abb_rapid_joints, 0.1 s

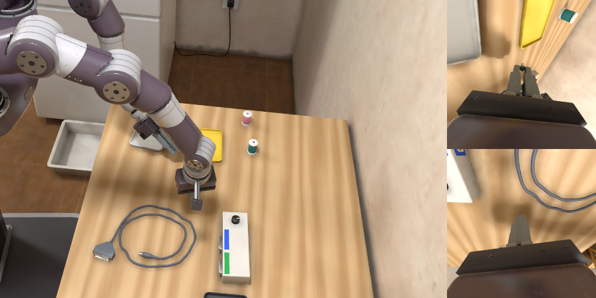R joints 4 70 30 48 18 35 -118, 533 -179 824, -1 18 -98, -99 -16 -2, 0. L joints -22 50 75 48 -11 -45 -73, 488 -17 841, 67 -41 -62, 65 -9 76, 11. Torso joints 838. Camera 444 -1067 1974, 12 67 -73, 99 -7 9
T_ROB_R: MoveAbsJ [3.7,70.1,29.7,47.8,18.2,35.3,-118.3], vmax, fine, tool0;
T_ROB_R: g_MoveTo 0.0;
T_ROB_L: MoveAbsJ [-22.1,49.8,74.9,48.2,-10.7,-44.8,-72.8], vmax, fine, tool0;
T_ROB_L: g_MoveTo 10.6;
Set_torso [838.3];

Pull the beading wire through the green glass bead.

T_ROB_R: MoveAbsJ [1.5,70.9,29.1,47.4,15.4,34.0,-114.9], vmax, fine, tool0;
T_ROB_R: g_MoveTo 0.3;
T_ROB_L: MoveAbsJ [-19.4,49.1,72.1,50.4,-17.6,-39.0,-62.9], vmax, fine, tool0;
T_ROB_L: g_MoveTo 0.0;
